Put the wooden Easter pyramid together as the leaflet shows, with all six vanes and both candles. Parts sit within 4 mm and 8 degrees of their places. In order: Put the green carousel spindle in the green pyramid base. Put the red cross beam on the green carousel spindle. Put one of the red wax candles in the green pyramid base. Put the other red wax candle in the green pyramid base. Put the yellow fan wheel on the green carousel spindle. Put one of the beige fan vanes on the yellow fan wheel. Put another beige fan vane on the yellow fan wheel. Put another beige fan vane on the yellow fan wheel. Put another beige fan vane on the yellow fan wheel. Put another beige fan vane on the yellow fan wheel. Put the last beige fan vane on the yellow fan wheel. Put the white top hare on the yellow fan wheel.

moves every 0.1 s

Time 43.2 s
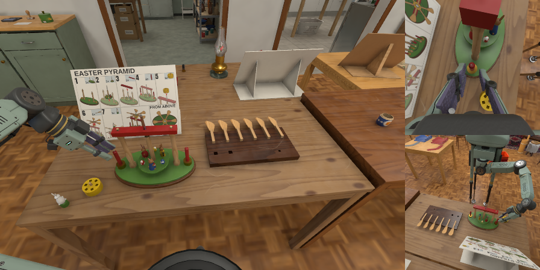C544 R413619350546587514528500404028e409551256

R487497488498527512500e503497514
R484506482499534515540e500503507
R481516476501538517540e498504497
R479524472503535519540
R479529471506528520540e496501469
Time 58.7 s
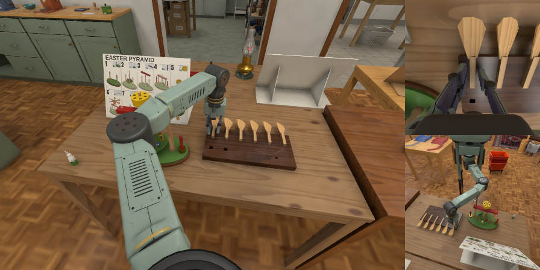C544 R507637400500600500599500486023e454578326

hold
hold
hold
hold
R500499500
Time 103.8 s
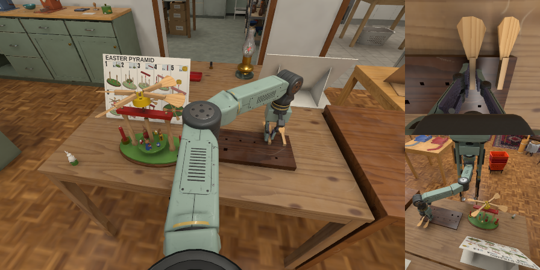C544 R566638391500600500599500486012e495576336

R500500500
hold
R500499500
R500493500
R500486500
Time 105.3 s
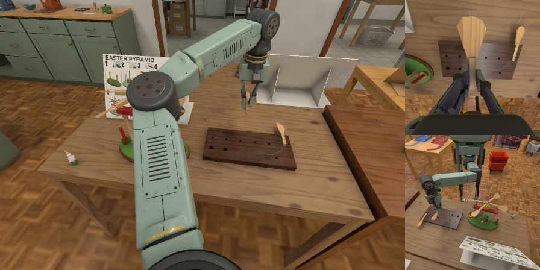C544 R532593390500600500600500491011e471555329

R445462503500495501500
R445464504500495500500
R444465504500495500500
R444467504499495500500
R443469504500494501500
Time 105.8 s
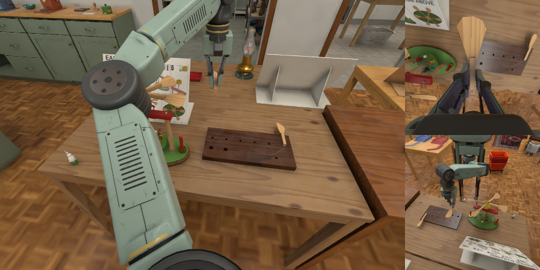C544 R503574392501600500600499500011e458546321

R443471505500494501500
R440474504500493501500
R439478504500492500500
R437483503500491501500
R437489502500491501500
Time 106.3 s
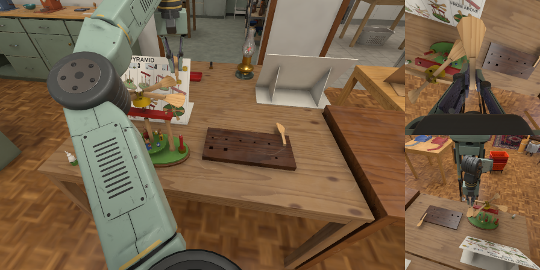C544 R470562393500600500599500514011e451540315

R436498501500490501500
R437507500500490501500
R446517498500490501500
R456522497500491501500
R471520497500494500500
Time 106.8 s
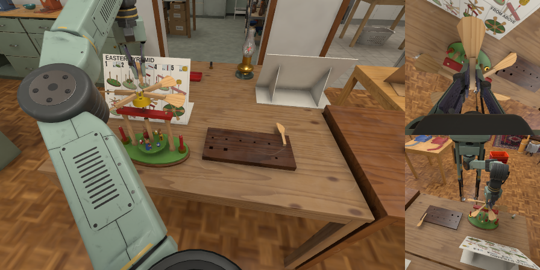C544 R441568392500600500595500531011e443543310

R486513499500497500500
R494506499
hold
R499501500
hold
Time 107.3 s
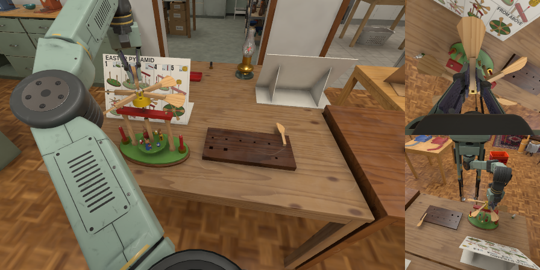C544 R439571392500600500594500533011e440545309

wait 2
R501500500500499500500
R501501499
R501503497
R501504496
R501504497
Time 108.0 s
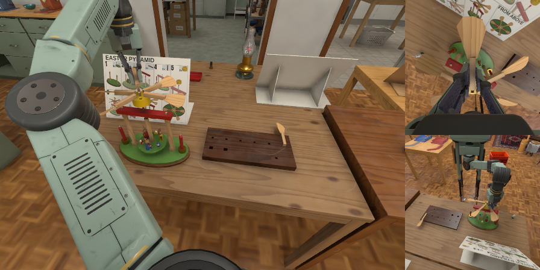C544 R439572391500600500594500534011e438545307

R501505498
R501506499
R500506500
R500506500
R500506500
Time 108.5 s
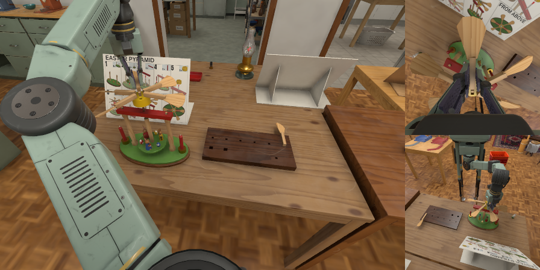C544 R440575390500600500594500534011e436547307

R500505500
R499504500
R500503500
R500502500
hold
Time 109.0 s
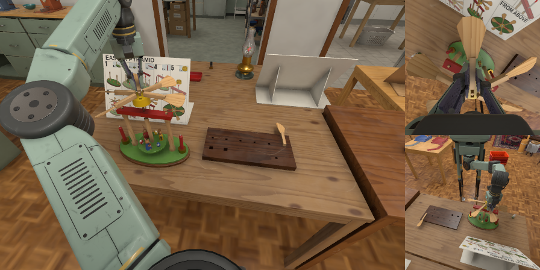C544 R440577390500600500594500534011e435548306

hold
hold
R500500500500500500511
hold
hold
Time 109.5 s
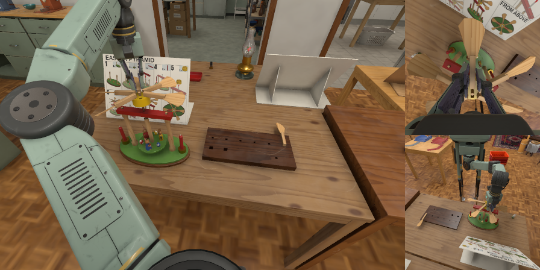C544 R440577390500600500594500534018e435548306

hold
R500499500
R500493500
R502486500
R507479500
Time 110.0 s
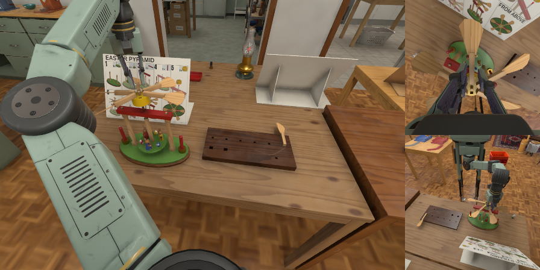C544 R440573390500600500594500534023e436546307

R516476499500501500500
R533480498500502500500
R550487498500503500500
R562496498500504500500
R566502497500504500500
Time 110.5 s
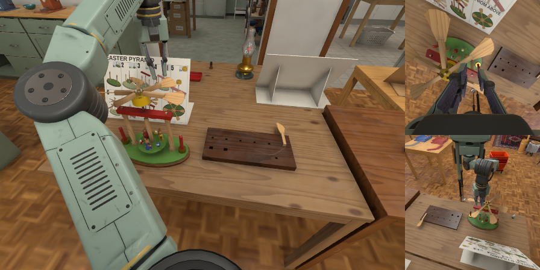C544 R463566390500600500596500529023e442542309

R567508497500506500500
R565512498500507499508
R566516499500509499500
R565520499500510499500
R561524499500512500500
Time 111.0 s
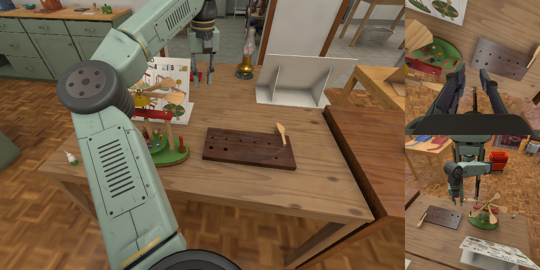C544 R498574389500600500599500514031e451544317

R559529500500514499500
R557534501500514499500
R555537500500512499500
R555538500500509500500
R554538500500507500500
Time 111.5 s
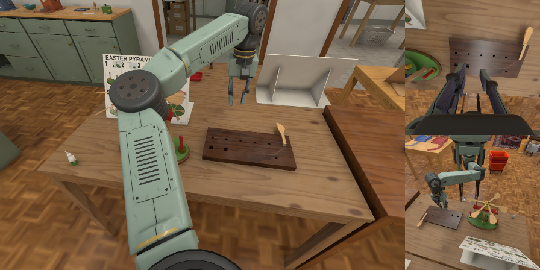C544 R528593389499600500600501492031e465553327

R554539500500506499500
R554539500500504499500
R555538499501503499500
R555537499501502500500
R556537499
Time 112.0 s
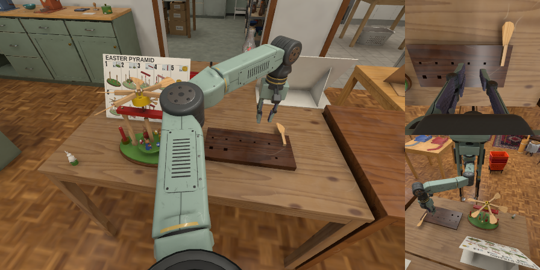C544 R558613389499600499599501486031e485563334

R555537499
R549533499
R543528500501500499500
R530519500
R517511500
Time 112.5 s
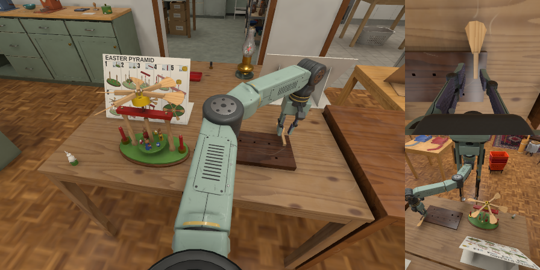C544 R580628389500600500599500486031e507571335

R507505501
R503502501
hold
hold
hold
R500504500500500500496
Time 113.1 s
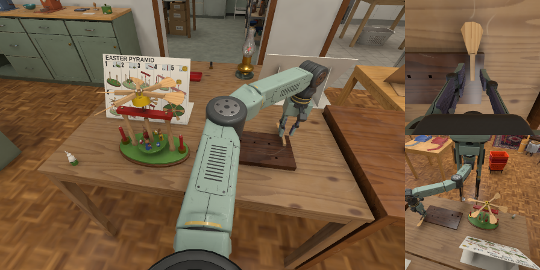C544 R581629389500600500599500486030e509572335

R500509500
R500515500
R500518500
R500516500
R500511501500500500474
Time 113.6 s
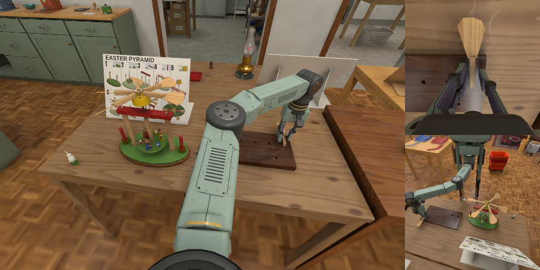C544 R581637389500600500599500486026e509575335

R500506500
R500502500
hold
hold
hold
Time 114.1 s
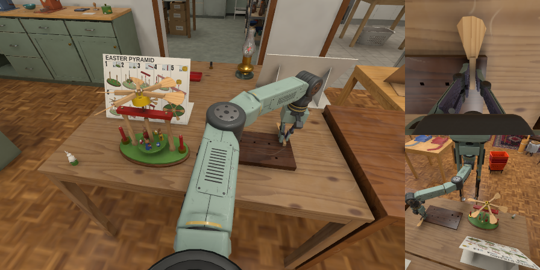C544 R581638389500600500599500486012e509576335

R500499500
R500493500
R499486500
R497480499500498500500
R493477496500494500500
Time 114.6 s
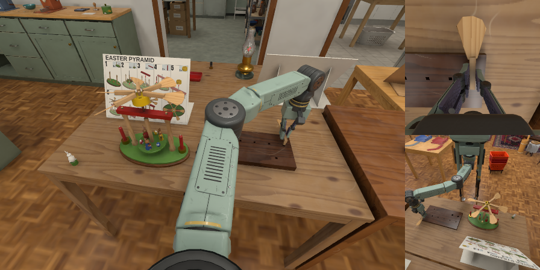C544 R580631389500600500599500488011e508573335

R481474490500483500500
R467470485499471500500
R455467480499461500500
R450466477499456500500
R446466474499453500500
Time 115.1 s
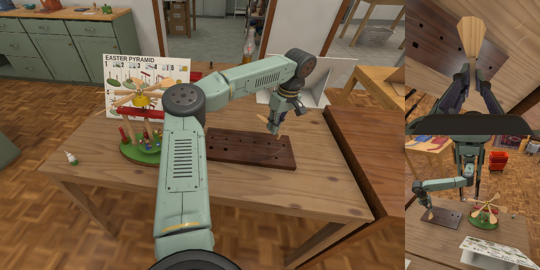C544 R560615379500600501588499547011e485564334

R445466474498452500500
R443467474498452500500
R445469474498454500500
R445470474499453500500
R444470474499453500500
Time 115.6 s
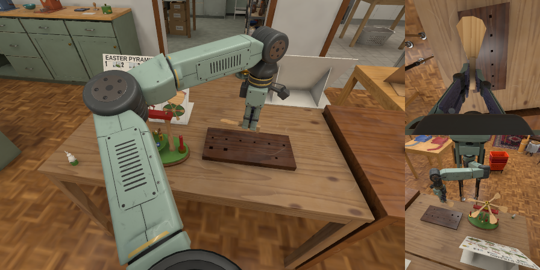C544 R531598365500600501521499598011e456551322

R443470474498454500500
R443471475498454500500
R441471476499453500500e459486457
R440472477499454500500e462492457
R439475482498454500500e467489455
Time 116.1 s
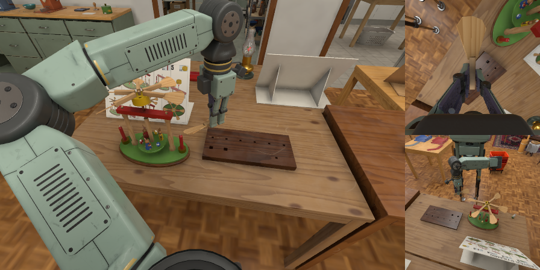C544 R501583352501600501442500581011e433542299

R437476488498453501500
R436478496499453501500
R434480504500453500500e483498467
R435484514500454500500e488503479
R438488522499456500500e496498489
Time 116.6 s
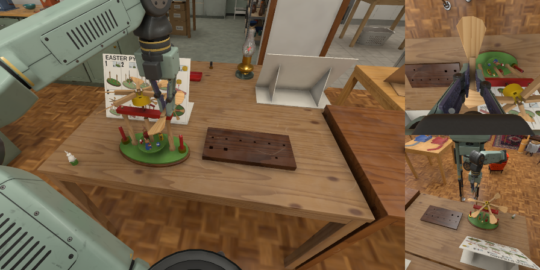C544 R467573353501600500400501509011e422538280

R445491528500461501500
R456495528500469501500
R469498523500479501500
R482500516501488501500
R492500508
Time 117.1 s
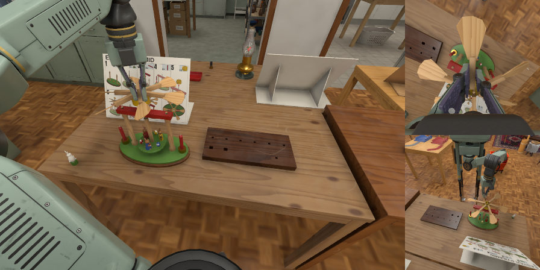C544 R449571364501600500405500467011e424535281

R497500504501498501500
hold
hold
R500500500
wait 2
R500500501
R499501502
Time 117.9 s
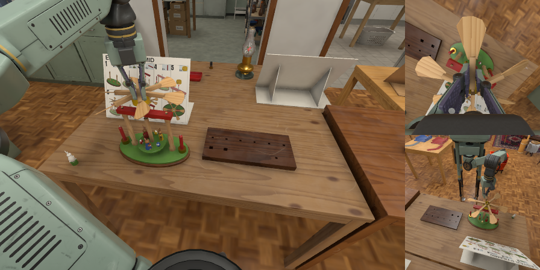C544 R449571365500600500406500467011e424535282

R498502503
R498502504
R499502505
R499503504
R499505502
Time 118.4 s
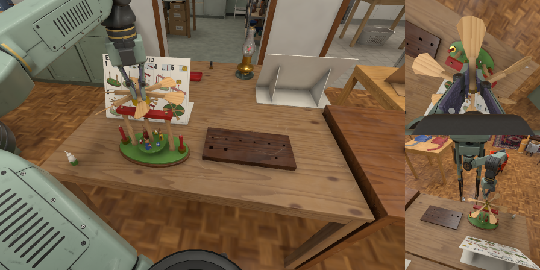C544 R448572367500600500406500467011e424536283

R499505501
R500505500
R501506499
R501506499
R501505499
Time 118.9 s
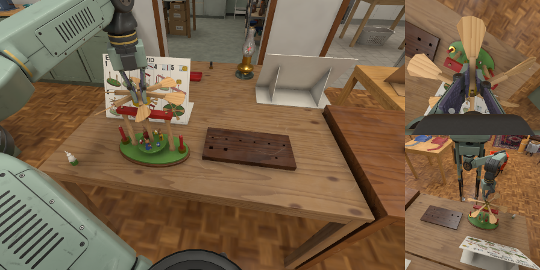C544 R448575367500600500406500467011e424537283

R500505500
R500505500
hold
R500501500
hold
hold
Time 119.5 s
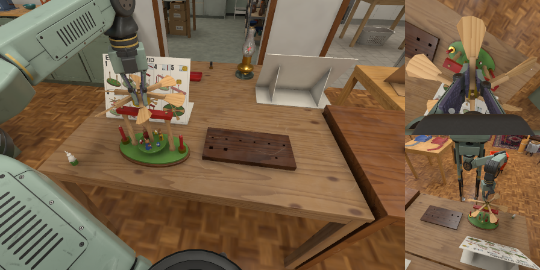C544 R448577367500600500406500467011e423538283

R500500500500500500511
hold
hold
hold
R500497500
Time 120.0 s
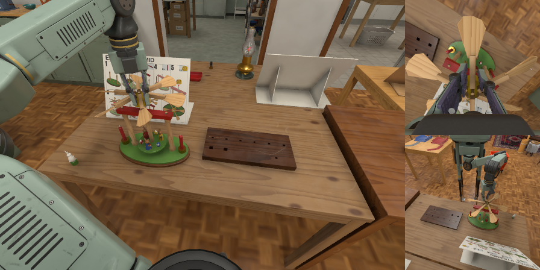C544 R448577367500600500406500467023e423538283

R500491500
R498486500
R495485500500499500500
R485486500500497500500
R470484499500495500500
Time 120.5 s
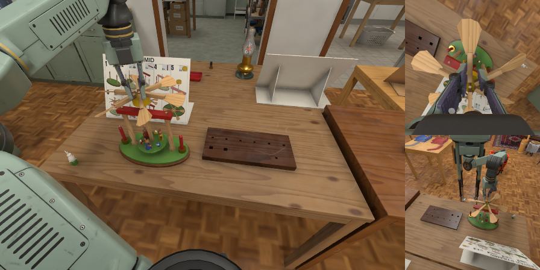C544 R445570367500600500406500465023e424536283

R455485498500492500500
R442488497500490500500
R436497496500488500500
R435508496500487500500
R440522495500488501522
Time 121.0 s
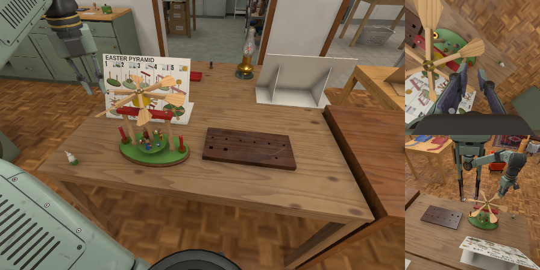C544 R416567365501600500415501448023e423537280

R445534494500489501500
R451544494500490501500
R455551495500490501500
R459554496500491501500
R462555496500492501500
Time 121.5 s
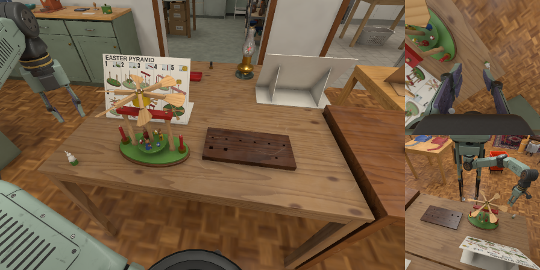C544 R390590361500600500426500433045e416549277

R464556497500492500500
R464556497501492500500
R466552498501493501500
R469548498500494501500
R477538499500496501500
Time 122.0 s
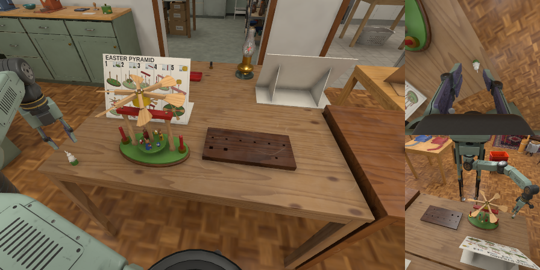C544 R372618360501600500435500424045e412563279

R485525500500497501500
R492512500
R496505501
hold
hold
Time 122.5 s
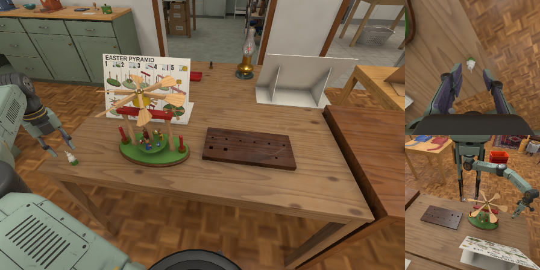C544 R367625359500600499437500422045e412567282

hold
hold
R502508500501499500494
R503516500
R503525500500500500500
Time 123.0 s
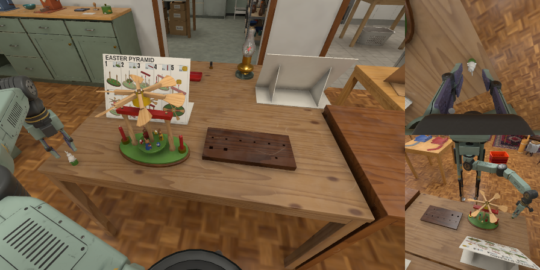C544 R368628360500600500438500422039e412569280

R502529500
R501527500
R500518500500500500462
R501509500
hold
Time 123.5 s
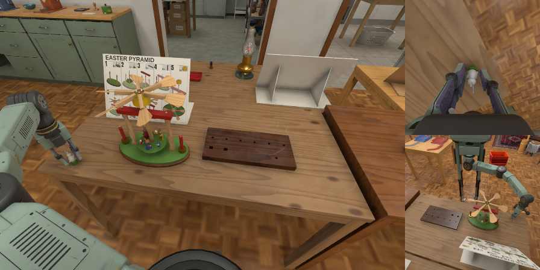C544 R368639359500600500438500422028e411574280

hold
hold
hold
R500499500
R500494500
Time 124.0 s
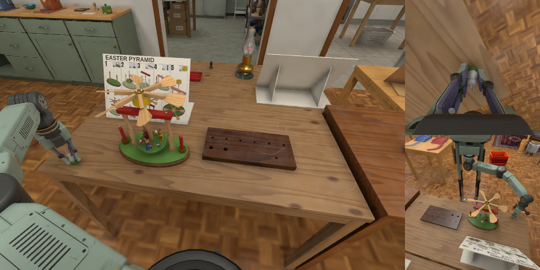C544 R369639359500600500438500422019e411574280

R501486500500501500500
R506474499500503500500
R512464498500506500500
R519453497500508500500
R524446497500509499500
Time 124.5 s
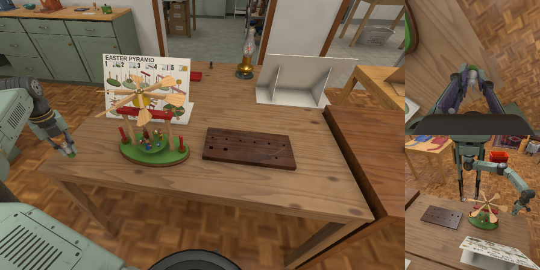C544 R373624359499600500432500427019e410566276

R528443500500510499500
R530444501499510499500
R532445504499509499500
R533446506499507499500
R536447508500507500500
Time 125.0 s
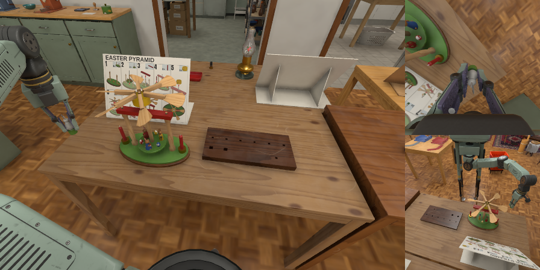C544 R389594360500600500421500439019e414550275

R538448510500507500500
R541452512499506499500
R544455513499506499500
R549462514500507500500
R553469514500508500500
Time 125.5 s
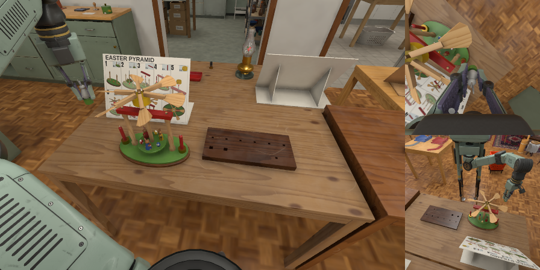C544 R412570367500600500414500449019e423538282

R557480515500509500500
R559490515500509500500
R553501512500509499500
R546507509500508499500
R531508505500506499500
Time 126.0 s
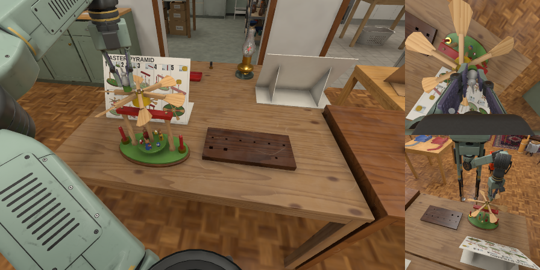C544 R440565374499600500407500463019e429534289

R518506503
R508504501500501499500
R503502501500501500500
hold
R500500500
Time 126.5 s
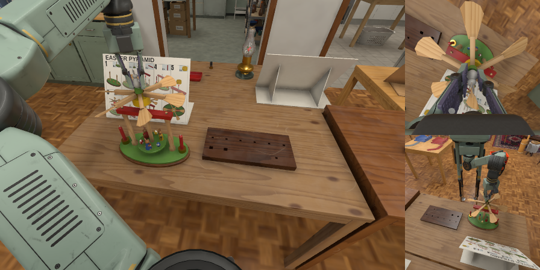C544 R445567374500600500406500467019e430535290

hold
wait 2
R499500502
R499501503
R499502504
R499502505
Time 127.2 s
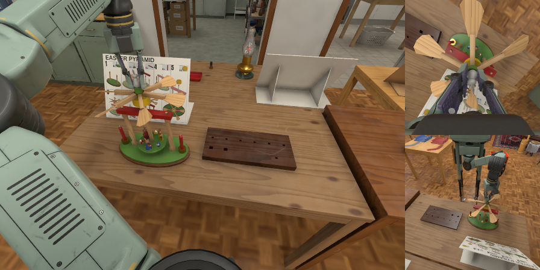C544 R445568376500600500406500467019e430535291

R498502506
R498502505
R498503504
R499504503
R500505502
